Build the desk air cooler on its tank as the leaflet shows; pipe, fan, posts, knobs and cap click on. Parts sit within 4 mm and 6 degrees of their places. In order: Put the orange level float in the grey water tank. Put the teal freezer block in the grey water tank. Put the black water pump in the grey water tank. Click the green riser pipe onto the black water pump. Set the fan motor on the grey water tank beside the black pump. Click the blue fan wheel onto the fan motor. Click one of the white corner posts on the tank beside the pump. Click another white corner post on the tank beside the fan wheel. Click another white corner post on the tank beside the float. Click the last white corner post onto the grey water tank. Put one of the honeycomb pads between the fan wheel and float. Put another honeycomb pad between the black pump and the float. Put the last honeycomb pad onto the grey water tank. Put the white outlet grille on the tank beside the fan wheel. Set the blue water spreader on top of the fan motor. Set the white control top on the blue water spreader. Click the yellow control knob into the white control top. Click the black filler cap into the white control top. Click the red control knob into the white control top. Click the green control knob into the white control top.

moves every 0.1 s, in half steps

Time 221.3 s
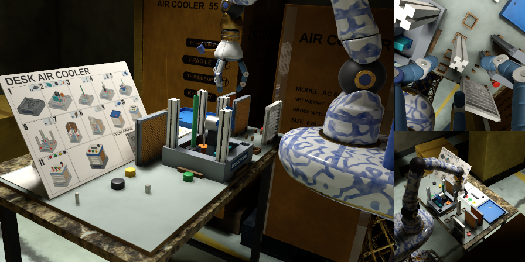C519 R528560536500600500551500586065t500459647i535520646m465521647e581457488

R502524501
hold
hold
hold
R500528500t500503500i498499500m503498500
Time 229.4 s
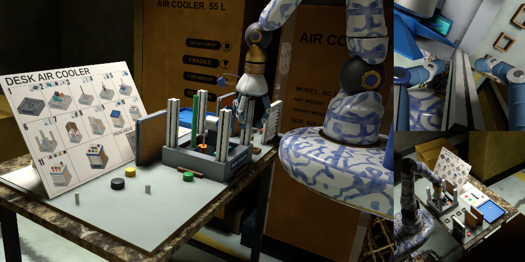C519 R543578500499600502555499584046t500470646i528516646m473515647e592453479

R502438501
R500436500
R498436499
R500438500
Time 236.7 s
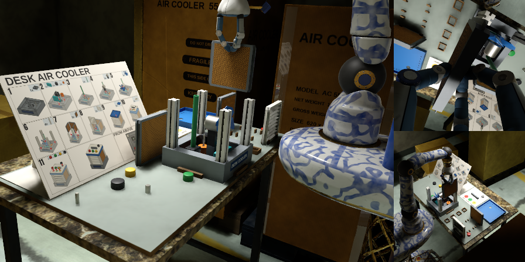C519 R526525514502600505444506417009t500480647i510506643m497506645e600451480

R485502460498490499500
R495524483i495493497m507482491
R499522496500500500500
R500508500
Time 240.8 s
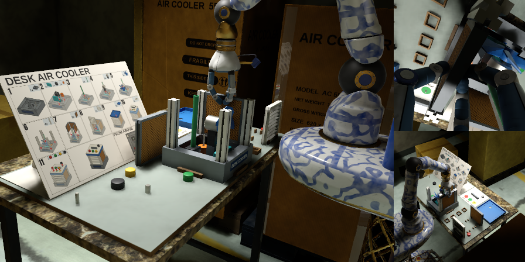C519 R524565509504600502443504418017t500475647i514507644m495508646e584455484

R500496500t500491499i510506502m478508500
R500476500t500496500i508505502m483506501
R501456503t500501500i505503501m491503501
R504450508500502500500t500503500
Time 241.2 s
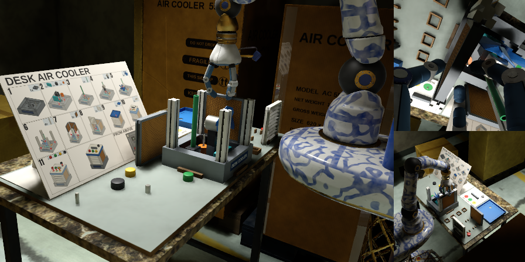C519 R524558509504600502443504418040t500470647i523513646m476514646e587454483

R502454518500504500500
R505470540500516500500
R507488562500532500500t500501500i501501500
R508502571499544502500
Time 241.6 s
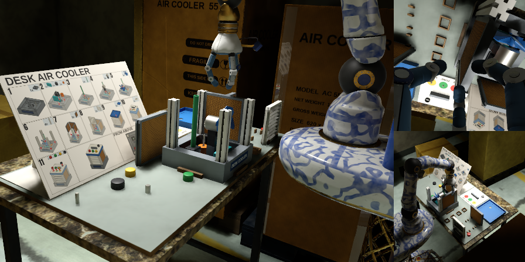C519 R525553519503600501430503429040t500472647i524514646m476514646e589454484

R509508574501550503500e477506515
R509514574501554503500e473508516
R507516573501554503500
R507518573502554501500
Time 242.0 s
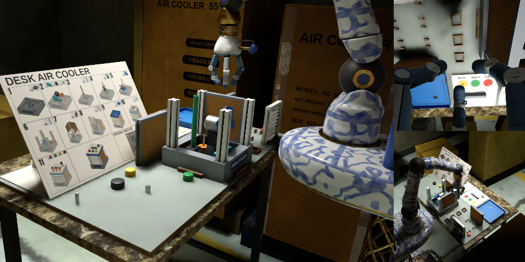C519 R527556536502600500407502462040t500472647i525514646m476514646e583456488

R510520572502552501500
R510520572503552503500
R510518572503554503500
R510518572501554503500
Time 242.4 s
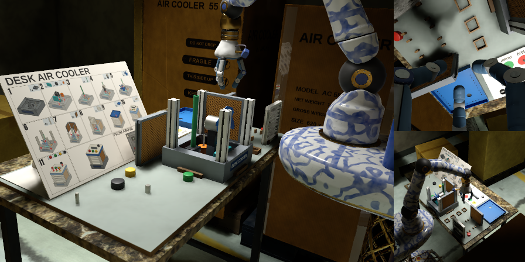C519 R529561552501600501400501502040t500472647i525514646m476514646e577459495

R508520571499554502500
R509520569499552502500
R509520569501550503500
R509520567502544501500
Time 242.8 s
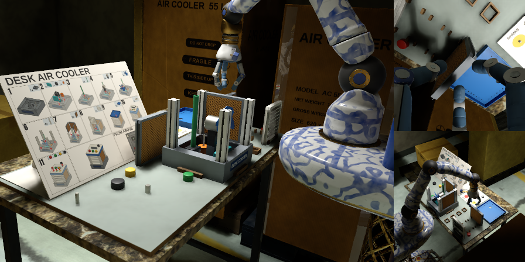C519 R531565567500600500408500540040t500472647i525514646m476514646e570465503

R508520565502534501500
R506520549502520501500
R505520532
R501512515
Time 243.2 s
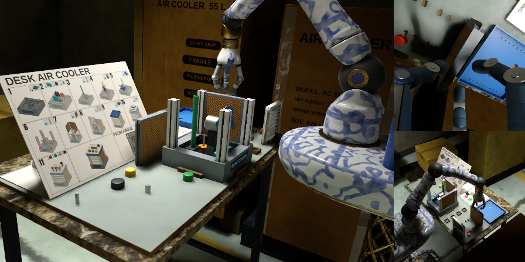C519 R532570577500600500414500551040t500472647i525514646m476514646e566471510

R501504504
hold
hold
R500514500499500502500t500503500i498499500m502499500
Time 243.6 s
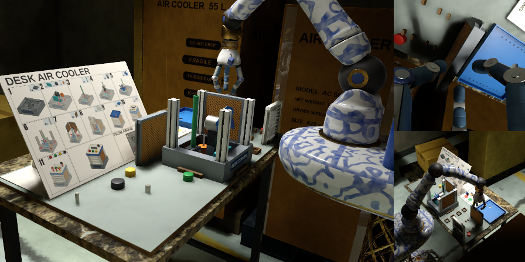C519 R532570577500600500414500551040t500472647i525514646m476514646e566471510

R500530500t500505500i497498500m504498500
R500534500t500505500i497498500
R499530497t500505500i497498500m504498500
R499524497t500505500i496498500m504498500
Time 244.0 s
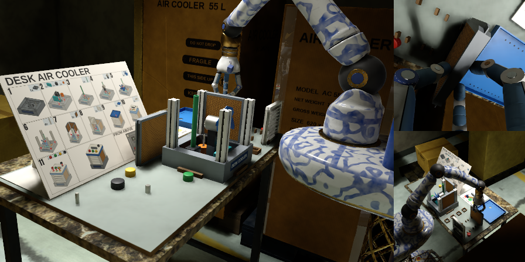C519 R532577577500600500414500551029t500479647i521512646m480512646e564473512

R500516500t500505500m504498500
Rt500505500i496498500m504498500
R500502500t500500499i496498500m504497500
Rt500499499i501500500m504497500
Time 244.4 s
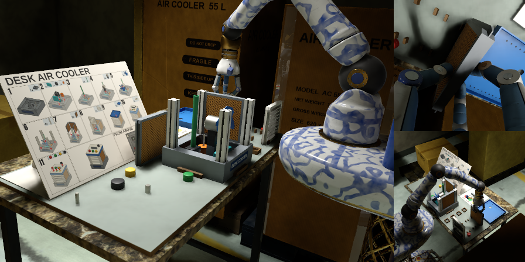C519 R532578577499600500414499551023t500481647i517511647m484510647e564474513

Rm505496500
Rm505496499
Rm505496499
Rm506496499
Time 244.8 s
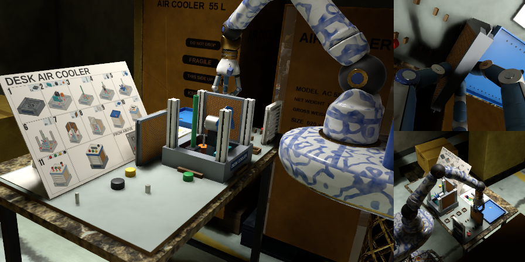C519 R532579577499600500414499551023t500479647i519511646m488508647e564474513

Rt500501500m505496499
Rm506495499
Rt500503499i497499499m504496497
Rt500509496i490494496m510492493
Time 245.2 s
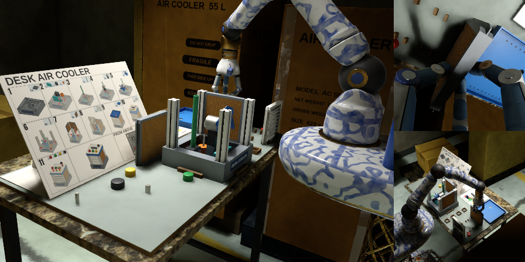C519 R532579577499600500414499551020t500479647i518511646m491507647e564474513

Rt500515493i484491492m516489488
Rt500516492i484491491m517487487
Rt500516493i490493494m515487489
Ri494493496m512487490
R500494500
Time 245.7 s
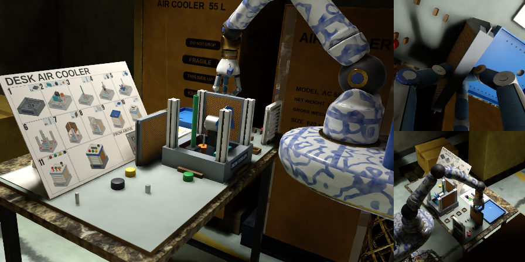C519 R532579577500600500414500551010t500481646i509507642m496507645e564474513

R500470500t500515493m511486490
R500442500
R499410496e517474472
R496390492i495493496m510485491
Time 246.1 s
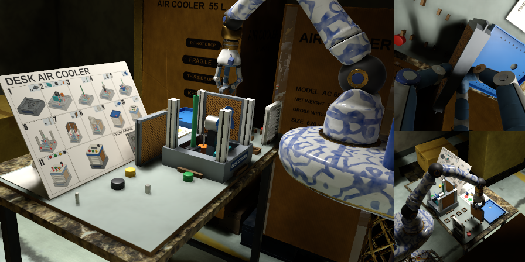C519 R532567576499600500414499551010t500481646i509507642m497507644e567470509

R492376482
R488374474499500497500
R480378456m509484491
R469388440497500497500
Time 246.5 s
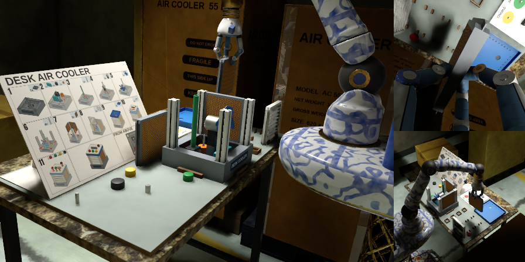C519 R529540570500600500414500551010t500480646i510506642m497507644e572464502

R460406417
R451430401497502497500t500516492m508484491
R446458386
R441482381497500497500i496493497m507483491
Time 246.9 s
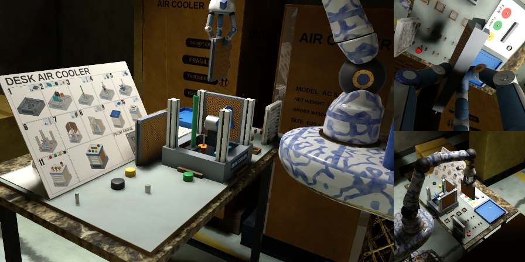C519 R519524550501600499414502552010t500480646i510506642m497506645e576459492

R440492378
R441494381496500499500
R443494381496500499500
R444496386497500497500
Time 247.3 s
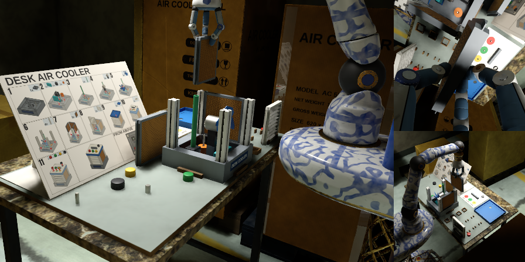C519 R506523523503600497415504552010t500480646i510506643m497506645e575458484

R450504399t500517491i497494497m506483491
R458510417
R474520448e486506480
R488528474
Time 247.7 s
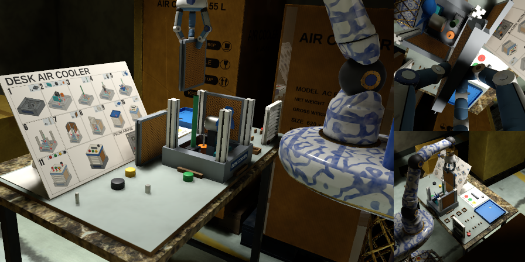C519 R497525505504600497415505552010t500479646i510505643m497506644e571460479

R498520493t500518492i497495498m505482492
R500506500
hold
hold
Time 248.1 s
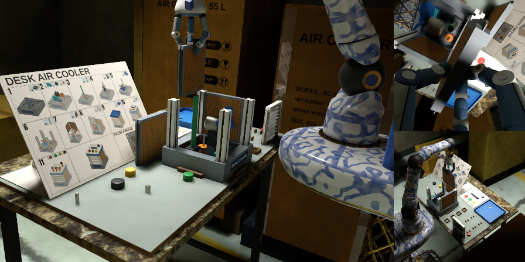C519 R496528504504600496415505552010t500479646i510505643m496505645e571460479

R502500501497502501500t500518491i498494498
R501502503497506503500
R498504506496508505500
R498506506
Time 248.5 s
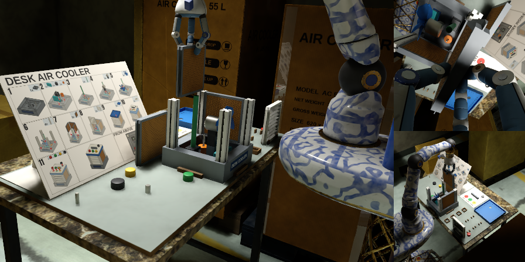C519 R496529504502600494416505555010t500479646i510505643m496505645e572460479

R499508502
R500512500
R500512500
R500510500t500519490i499494498m505483492
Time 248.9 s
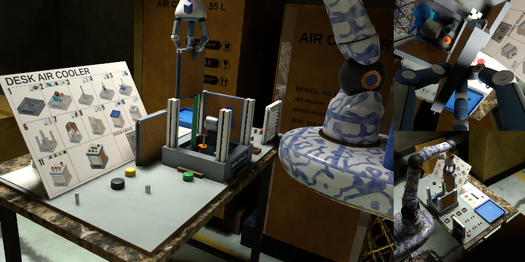C519 R496531505502600494417505555010t500479646i510505643m496505645e571460479

R500510500
R500508500
hold
hold
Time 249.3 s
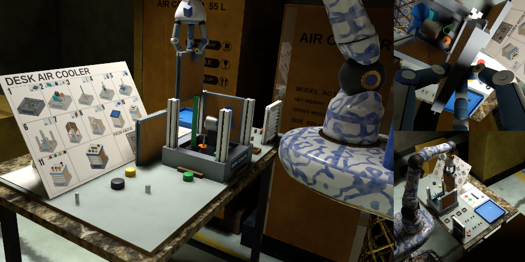C519 R496533505502600494417505555010t500479646i510505643m496505645e571460479

hold
R502524501
R502550501i500493499m505484493
R500568500
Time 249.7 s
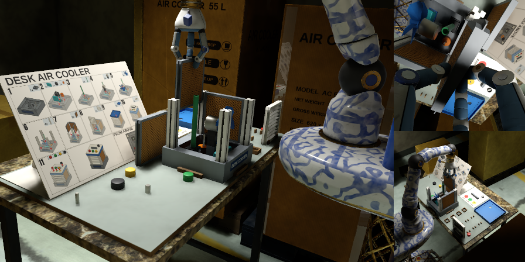C519 R496540505502600494417505555010t500479646i510505643m496506645e570460479

R500578500
R500580500
R502578501502500501500
R502570501
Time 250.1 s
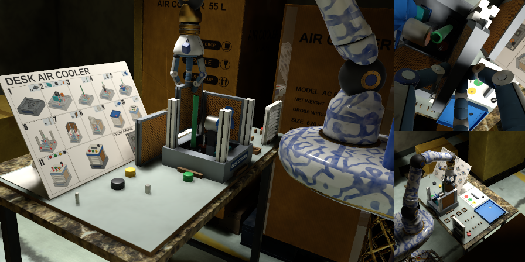C519 R496558505502600494417504555010t500479646i510505643m496506645e566463479

R501556498
R501538498
R502522501
R502508501
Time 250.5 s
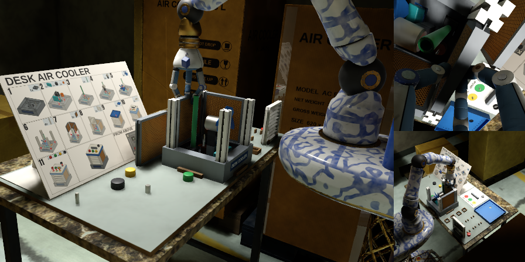C519 R496565505501600495417504555010t500479646i511505643m496505645e563465480

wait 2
R500500500t500510496i500496499m504494497
Rt500501500i499500500m501500500
Rt500499500i501500500m499500500
R500500500t500499500i502501500m498500500
Rt500498500i503501500m497500500
Rt500498499i503501500m497501500
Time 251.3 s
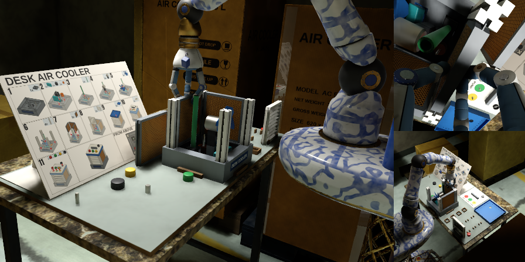C519 R496565505501600495417504555014t500477647i512507644m495507645e563465480

Rt500491500i509505502m485506501
R500494500t500492500i510506502m478508501
R502474501t500496500i508505502m484506501
R500454500t500501500i505503502m493503501
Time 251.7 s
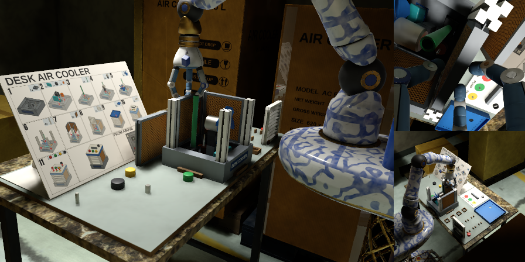C519 R496563505502600495417504555039t500469647i521512645m477514646e564464480

R495452496500494500500t500503500
R491462495500486500500
R486474493500470500500i501501500
R486484493500456500500
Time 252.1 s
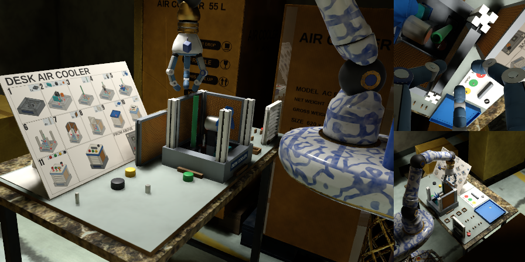C519 R495554504502600495411504545040t500472646i524513647m476514647e566463480

R484492492500448500500
R484494492502444501500
R484496492501444503500
R484496490499444502500
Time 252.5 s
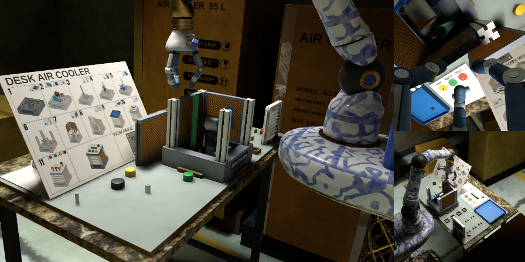C519 R491553502503600497400503505040t500472646i524514647m476514647e564464481

R486496493500442500500
R484496492502442501500e491506497
R484496490501444503500
R484498490499444502500
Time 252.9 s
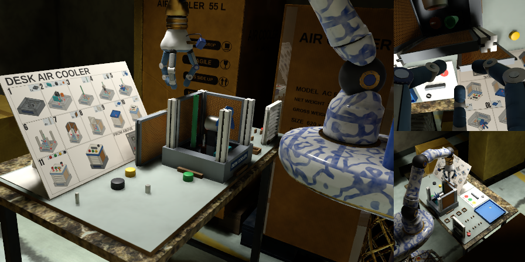C519 R488552500503600499407502463040t500472646i524514647m476514647e562466481

R486498493500442500500
R484498492500444500500
R484498490499444502500
R484498492499442502500
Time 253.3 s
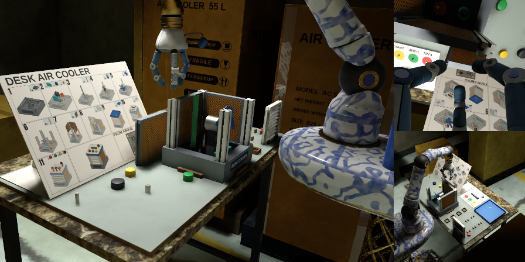C519 R484552498503600500431502427040t500472646i524514647m476514647e560467482

R484498492499442502500
R484498492499444502500
R486500491499444502500
R486502493499442502500
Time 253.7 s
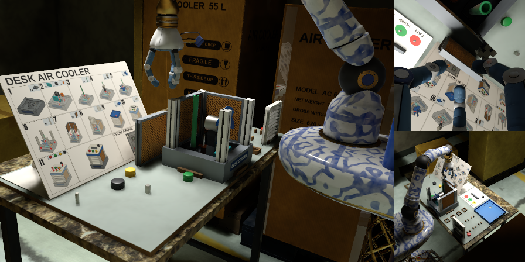C519 R481551496502600500469501405040t500472646i524514647m476514647e558468484

R484504492499444502500
R486506491500444500500
R488508493500444500500
R488510493499442502500
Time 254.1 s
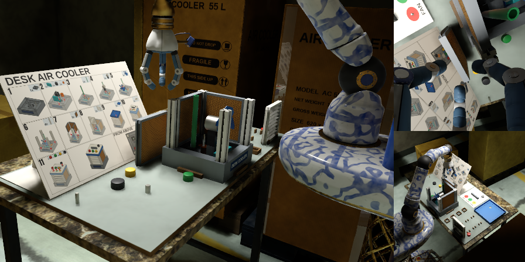C519 R478553495501600501512501401040t500472646i524514647m476514647e556470486

R489512494499444502500
R491514495499444502500
R493516495500442500500
R492516497498442499500
